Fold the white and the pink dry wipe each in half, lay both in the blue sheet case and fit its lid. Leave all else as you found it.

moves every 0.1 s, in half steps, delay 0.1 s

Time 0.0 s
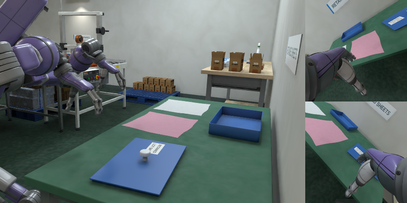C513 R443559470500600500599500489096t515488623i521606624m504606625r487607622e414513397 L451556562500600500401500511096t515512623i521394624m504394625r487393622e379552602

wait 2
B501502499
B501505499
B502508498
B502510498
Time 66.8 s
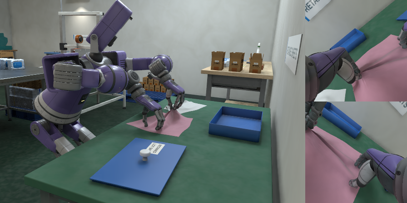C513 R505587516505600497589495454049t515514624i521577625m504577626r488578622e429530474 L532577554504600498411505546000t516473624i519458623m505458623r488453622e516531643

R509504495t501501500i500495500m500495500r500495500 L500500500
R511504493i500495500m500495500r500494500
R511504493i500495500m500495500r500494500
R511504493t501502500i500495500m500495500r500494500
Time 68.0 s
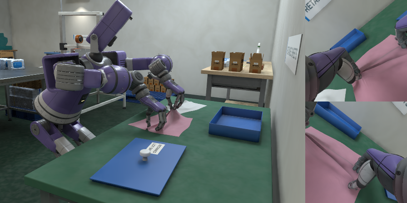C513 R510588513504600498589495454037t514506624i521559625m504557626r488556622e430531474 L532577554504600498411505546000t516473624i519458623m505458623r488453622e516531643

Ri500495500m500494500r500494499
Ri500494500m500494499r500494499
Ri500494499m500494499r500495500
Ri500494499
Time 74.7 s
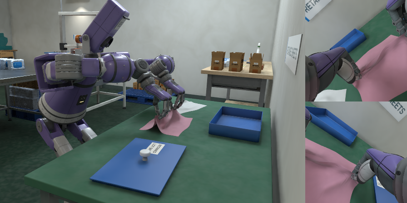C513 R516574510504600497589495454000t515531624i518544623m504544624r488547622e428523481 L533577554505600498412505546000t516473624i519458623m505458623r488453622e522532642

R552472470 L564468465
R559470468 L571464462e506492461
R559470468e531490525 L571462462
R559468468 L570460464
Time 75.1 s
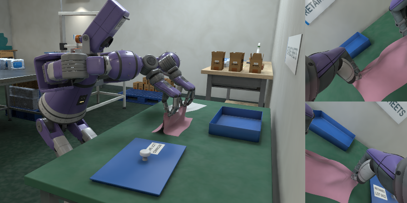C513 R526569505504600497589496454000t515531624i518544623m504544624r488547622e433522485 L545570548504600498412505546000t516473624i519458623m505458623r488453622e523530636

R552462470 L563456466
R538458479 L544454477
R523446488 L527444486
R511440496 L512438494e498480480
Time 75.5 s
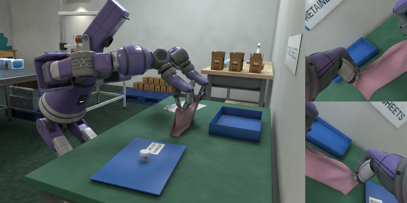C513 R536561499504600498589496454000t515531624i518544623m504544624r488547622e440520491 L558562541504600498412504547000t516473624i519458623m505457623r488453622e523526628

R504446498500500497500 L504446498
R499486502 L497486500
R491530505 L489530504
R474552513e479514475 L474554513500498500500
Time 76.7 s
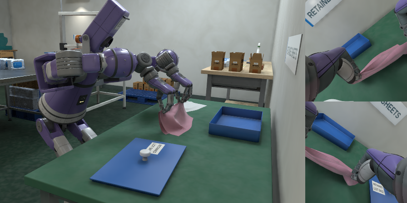C513 R517568509506600497589494454000t515531624i518544623m504544624r488547622e427521482 L539568551505600497411506546000t516473624i519458623m505457623r488453622e522529639

R447540527e480506486 L447540527
R451544525 L451544525
R457546522 L456546523
R467540519 L465540518
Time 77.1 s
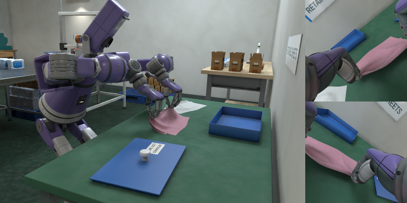C513 R506577515505600497589494454000t515531624i518544623m504544624r488547622e423523479 L528577557505600497411506546000t516473624i519458623m505457623r488453622e522532643

R474534513 L474534513
R482532509 L484532507e500500503
R489528507 L489528504e500496500
R495518503502500501500 L495518503
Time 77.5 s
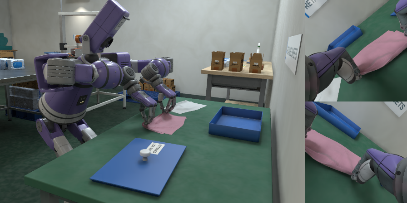C513 R500584518505600497589494454000t515531624i518544623m504544624r488547622e422527477 L522584560505600497411505546000t516473624i519458623m505457623r488453622e521534645

hold
hold
R500500500
hold
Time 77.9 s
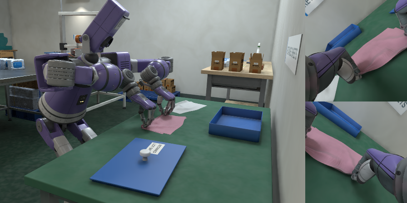C513 R499587518504600498589495454000t515531624i518544623m504544624r488547622e422528477 L521587560504600497411505546000t516473624i519458623m505457623r488453622e521534645

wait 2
Rt501516495i501494497m500501499r499503500 Lt501484495i501504498m500498500r499497500
Rt500505498i502508501m500513501r499512501 Lt500493498i502490502m499486502r500492500
Rt500495501i502520503m500519502r499523502 Lt500501501i502479504m499481502r499482500
Rt500491501i502523502m500522502r500516500 Lt500505502i501476503m500478502r499478501
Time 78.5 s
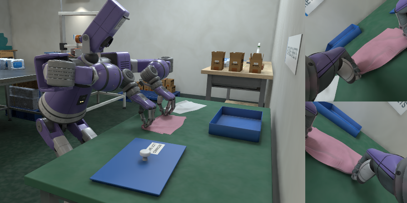C513 R499587518504600498589495454000t515534623i520548624m504550624r487554622e422528477 L521587560504600497411505546002t515469623i520454624m504450624r487448622e521534645

Ri501519501m500516501r501508499 Lt500508502i501480501m500484501r500486500
Ri501509500m500508500r501504498 Lm500491500r501493499
Li500496499m500497500r501499499
hold
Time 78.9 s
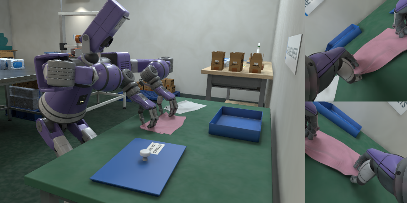C513 R499587518505600498589495454030t515524624i521570626m504569626r488567622e422528477 L521587560504600497411505546030t515476625i521431626m504431625r487431622e521534645

Ri500499500
Rr500501500
R500498500 L500498500
Rt500501500
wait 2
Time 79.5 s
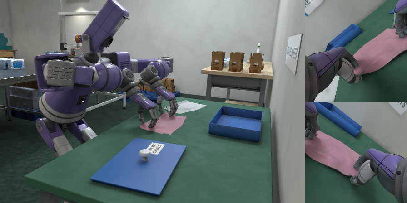C513 R499586518504600498589495454030t515524624i521569626m504569625r488570621e422528477 L521586560504600497411505546031t515476625i521430625m504431625r488430621e521534645

R500488500 L500486500
R500470500 L500470500
R500452500 L500454500
R500444500e495464503 L500446500
R500442500 L498440499
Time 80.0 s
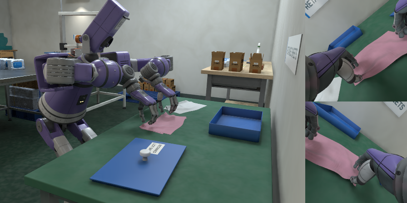C513 R500581518505600498589495454030t515525624i521569626m504569625r488570621e421525477 L521581560505600497411505546031t515476625i521430625m504431625r488430621e521531645

R500442500 L498442499e498478499
R500450500e496486502 L500450500e498484499
R500458500e496478505 L500460500e497488500
R498474499 L500472500e498490499
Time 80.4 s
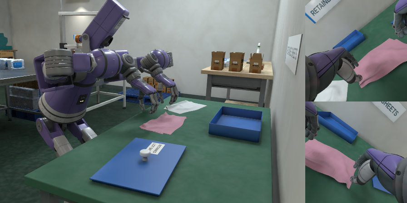C513 R500569518505600498589495454030t515525624i521569626m504569625r488570621e420519478 L521569560504600497411505546031t515476625i521430625m504431625r488430621e520526645

Le500496500
hold
hold
hold
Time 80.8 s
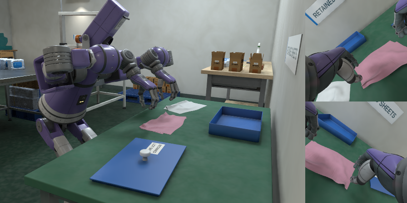C513 R499566518505600498589495454030t515525624i521569626m504569625r488570621e419517478 L521566560504600497411505546031t515476625i521430625m504431625r488430621e520525645

L502500501
L505498504501500498500
L511496512503498497500
L516492518504496495500e493486512
L523490526505494494500e489478520
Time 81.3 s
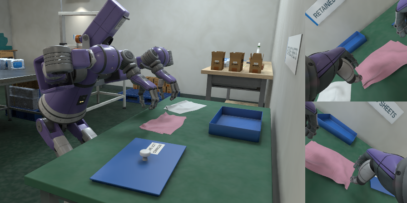C513 R499566518504600498589495454030t515525624i521569626m504569625r488570621e419517478 L522565561506600498411506546031t515476625i521430625m504431625r488430621e520525646

L530486532506494492500e487480526
L536484542506492492500e483482530
L538482549508490491500e481482539
L539480554508488491500e479482539
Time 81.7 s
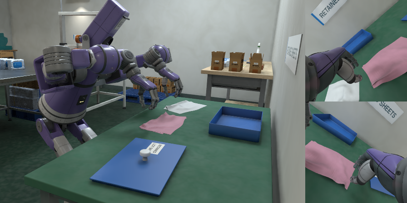C513 R499566518504600498589495454030t515525624i521569626m504569625r488570621e419517478 L528563568510599503409508542031t515476625i521430625m504431625r488430621e517521651

L541478561509488492500e476486545
L543478571508486493500e471490551
L541480574507484495500e469490552
L537482576505484494500e467498553
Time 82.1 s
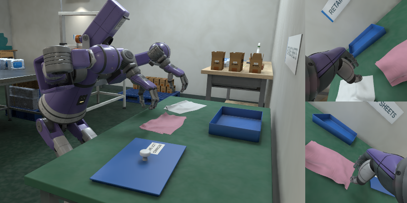C513 R499566518505600498589495454030t515525624i521569626m504569625r488570621e419517478 L537559581515598509407511534031t515476625i521430625m504431625r488430621e512518661

L533486578505486497500e466508555
L528492579503486500500e466518552
L524498576500488503500e466528552
L516504567498490506500e469532545
